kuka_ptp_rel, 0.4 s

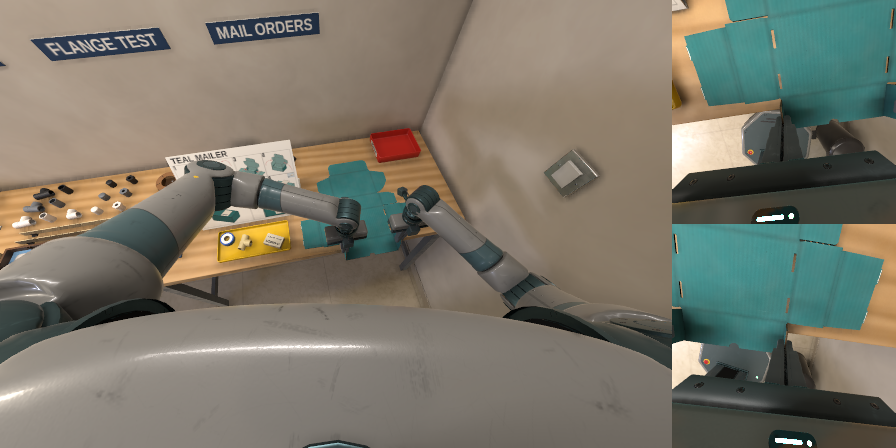R joints 17 33 -41 107 36 -97 32, 463 -232 47, 0 1 -100, 21 -98 -1, 3. L joints 58 12 -106 100 54 -75 109, 418 -27 47, 0 -1 -100, 21 -98 1, 3. Torso joints 928. Base. Head 1 63. Camera 119 0 833, 45 1 -89, 2 -100 0

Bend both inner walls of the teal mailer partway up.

R: PTP_REL {A1 0.21, A2 0.23, A3 0.25, A4 0.70, A5 0.48, A6 -0.70, A7 0.14}
R: GRIP(21.8)
L: PTP_REL {A1 0.41, A2 0.22, A3 0.21, A4 0.92, A5 0.25, A6 -0.54, A7 0.38}
L: GRIP(21.8)
